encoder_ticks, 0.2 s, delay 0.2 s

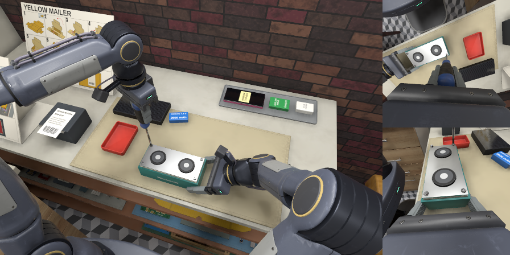R joints 2 33 1 113 48 49 49, 411 -36 826, -4 81 -58, 100 4 0, 90. L joints -15 19 14 82 -22 89 8, 436 123 1020, 1 0 -100, 39 92 0, 29. Torso joints 385. Base. Camera 69 -184 1542, 56 25 -79, 37 -93 -4
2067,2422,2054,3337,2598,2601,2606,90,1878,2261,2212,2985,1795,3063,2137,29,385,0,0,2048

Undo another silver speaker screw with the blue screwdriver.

2066,2424,2055,3337,2597,2599,2606,80,1815,2264,2123,2977,1820,3063,2667,0,385,0,0,2048
